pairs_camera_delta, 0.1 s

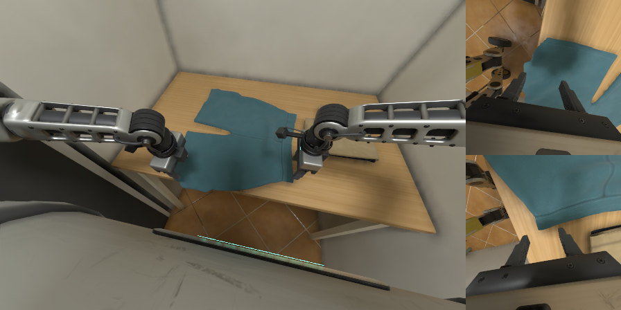R 206 39 506, 1 51 86, 21 -84 50, 58. L -172 35 514, 2 44 90, 21 -88 43, 67. Base. Head 12 57. Camera 543, 0 -54 -84

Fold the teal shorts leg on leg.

R: position x=-2 y=+13 z=+18 rotation rx=+0.3 ry=+0.0 rz=+0.0 | L: position x=+3 y=+27 z=+8 rotation rx=+0.9 ry=+0.2 rz=-0.4 | base forward=+0 left=+0 turn_left=+0.0
